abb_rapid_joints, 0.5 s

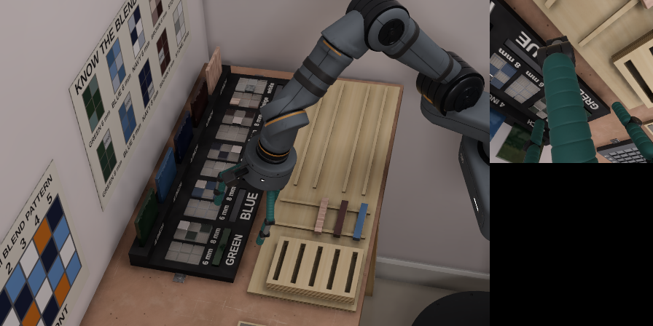R joints 36 -61 33 103 -29 39 135, 605 44 72, 26 -7 -96, -93 26 -27, 128. Torso joints 749. Base. Camera 562 1156 1309, 3 -71 -70, -100 2 -6
MoveAbsJ [35.6,-60.5,33.0,102.7,-28.7,38.7,135.2], vmax, fine, tool0;
g_MoveTo 127.8;
Set_torso [749.1];
Set_base [0.0,0.0,0.0];

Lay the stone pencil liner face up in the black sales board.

MoveAbsJ [47.8,-77.1,22.1,123.3,-32.5,30.2,148.2], vmax, fine, tool0;
Set_torso [748.1];
Set_base [0.0,0.2,0.0];
